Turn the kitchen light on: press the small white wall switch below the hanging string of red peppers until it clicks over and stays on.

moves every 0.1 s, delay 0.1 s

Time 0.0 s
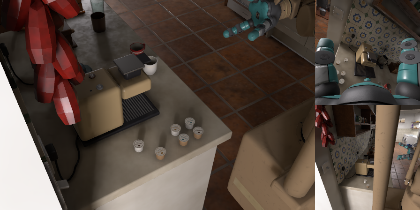C546 R557623451406507465465500594133t500420620i570540620m430540620e610538420

hold
R494501493503499500500
R485502483509496499500
R476503473513494498500
R471504467515494498500
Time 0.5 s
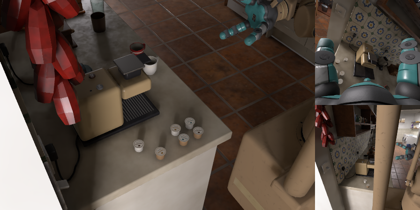C546 R553623446408511463462493592133t500420620i570540620m430540620e609538418

R469506465517493499500
R468507464518493499500
R468507464517493499500
R468507463517493500500
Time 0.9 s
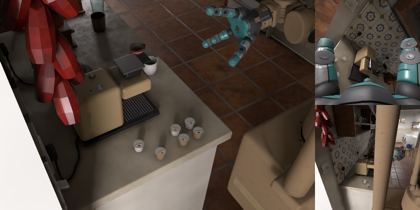C546 R540626431412522458453471583133t500420620i570540620m430540620e603534409

R468508462517492500500
R468508463517492501500
R467508463517493502500
R467508462517493502500
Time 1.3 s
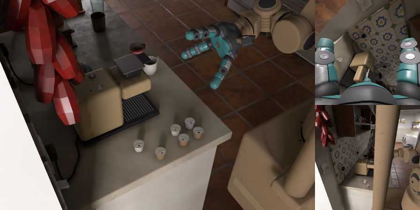C546 R525630415417532455444452568133t500420620i570540620m430540620e598532400

R466507461517492503500
R466507462516492504500
R466507462516492504500
R465506462516492505500
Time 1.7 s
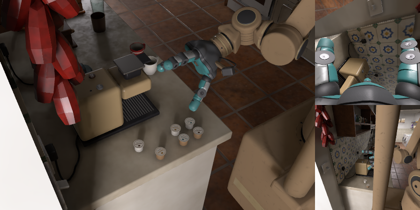C546 R511633399421540454440435547133t500420620i570540620m430540620e594531394

R465505461516492505500
R464505461516491506500
R464505461515491506500
R463505461514492507500
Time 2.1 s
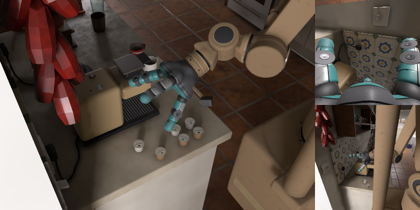C546 R494636380423545454442421519133t500420620i570540620m430540620e585533387

R464505460514492507500
R464505460515491508500
R463505461515491508500
R463505461514491508500
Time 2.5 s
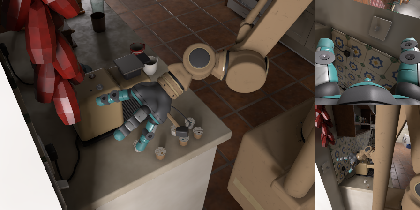C546 R480638365424546455450414497133t500420620i570540620m430540620e578535383

R467504465513492507500
R474503472510494505500
R485502482506496503500
R494500493
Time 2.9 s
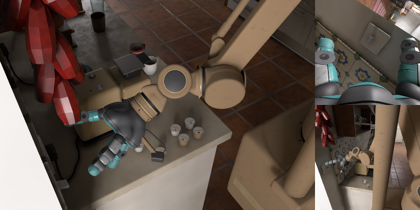C546 R467640351424547455459412477133t500420620i570540620m430540620e570538378

R499499499500500501500
hold
R500500500
Rt500506503i497498501m503498501
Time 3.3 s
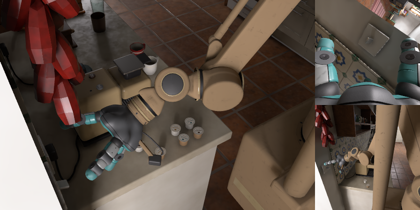C546 R467640351424547455460412476133t500420620i570540620m430540620e569539377

Rt500524508i486492506m514492506
Rt500549507i472484508m528484508
Rt500567495i463479506m536479506
Rt500565481i471483503
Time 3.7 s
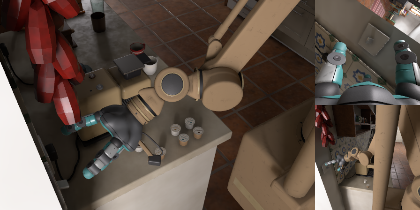C546 R467640351424547455460412476095t500451628i554531626m446531626e569539377

hold
Rt500517490
Rt500505496i495497499m507496498
Rt500499501i492496493m510494493
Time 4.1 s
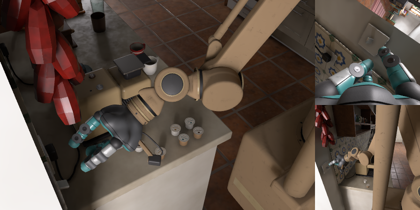C546 R467640351424547455460412476029t500502611i531518627m469518627e569539377

Rt500497502i496498482m503498483
Rt500495504i500500473m499500474
Ri505503477m492504476
Rt500497502i507504486
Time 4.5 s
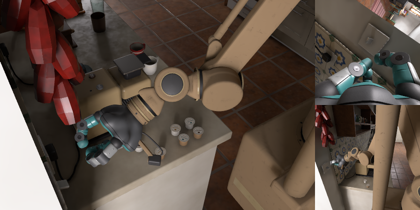C546 R467640351424547455460412476016t500499614i524514607m477513608e569539377

hold
Rm497502497
Ri502501498
R498507496i501501498
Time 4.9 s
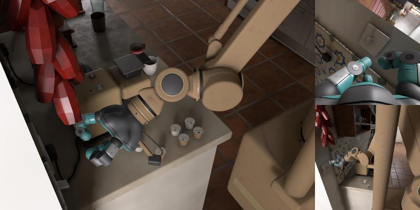C546 R467640351424547455460412476027t500497615i529517598m470517597e569539377

R494517490t500501500
R491524486
R490526485501500499500t500500501
R488524485
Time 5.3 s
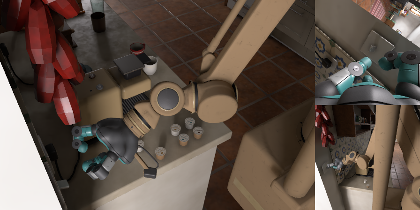C546 R464648346424547455460412476027t500498615i530517597m470517596e562543375

R484520486
R482513489
R484507490
R489499493
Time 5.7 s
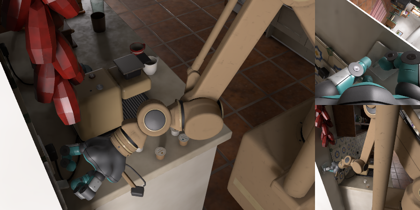C546 R457656341424548455459412475028t500497615i530517597m470517596e553550372

R493493496
R497489498
R499488499
R500487500
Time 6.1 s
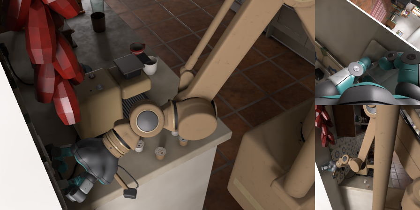C546 R454653339425548455459412475028t500496616i530517597m470517596e553550371

R500487500
R501491500t500501499
Rt500502499
R500498500
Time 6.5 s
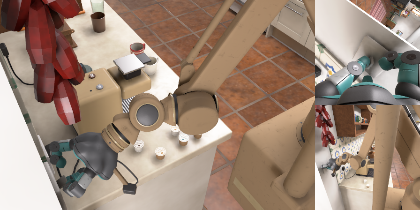C546 R454649339425548455459412475030t500494617i530517597m470517596e557547371

Rt500505497
hold
R505499502
R512500507t500506496
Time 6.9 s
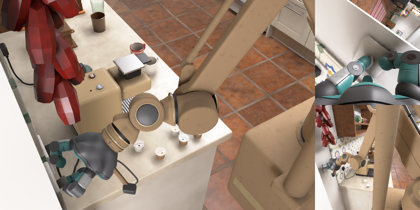C546 R454649339425548455459412475030t500494617i530517597m470517596e557547371

R522498513t500506496
R531493519
R537488523t500499500
R540484524t500498502
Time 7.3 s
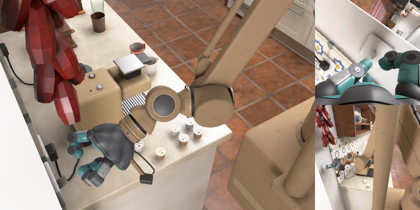C546 R464647345424547455459412476026t500500613i530517597m470517596e561544374

R539483522t500497502
R534484520
R522489513
R509495505
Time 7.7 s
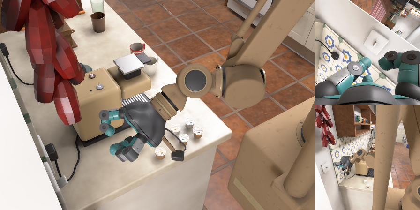C546 R480640355424548455459412476028t500497615i530517597m470517596e574536378

R501499501
hold
hold
Rt500495503i501501503m499501503
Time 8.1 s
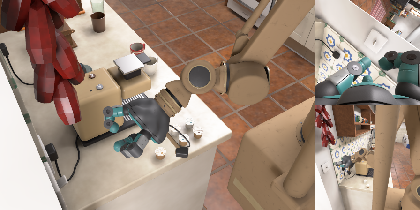C546 R481640355424548455459412475028t500497615i530517597m470517596e577535379

Rt500476511i508505516m492505516
Rt500452513i524514525m477514525
Rt500433503i532519521m468519521
Rt500443494i530517509m470517509
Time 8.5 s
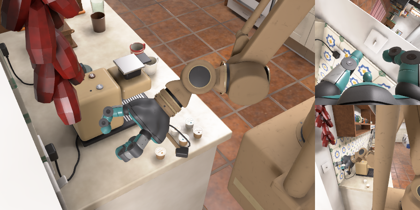C546 R481640355424548455459412475068t500466627i543525617m457525616e577535379

Rt500465491
Ri510506497m490506497
hold
hold
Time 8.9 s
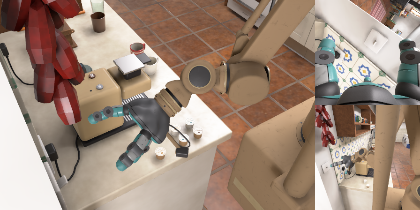C546 R481640355424548455459412475133t500421620i567539620m433539620e577535379

Rt500499500m498501500
hold
hold
hold
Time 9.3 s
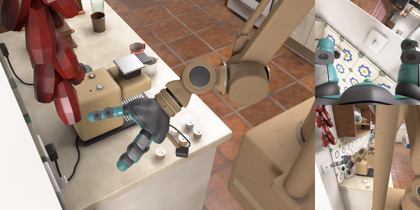C546 R481640355424548455459412475133t500420619i569540620m429541619e577535379

hold
hold
hold
hold
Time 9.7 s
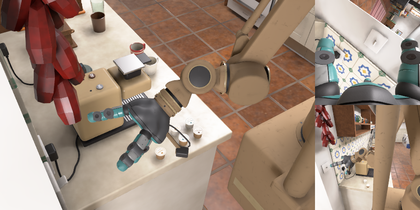C546 R481640355424548455459412475133t500420620i569540620m430540620e577535379

hold
hold
hold
hold
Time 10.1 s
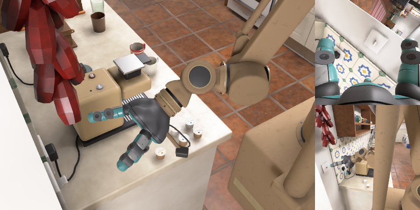C546 R481640355424548455459412475133t500420620i569540620m430540620e577535379

done
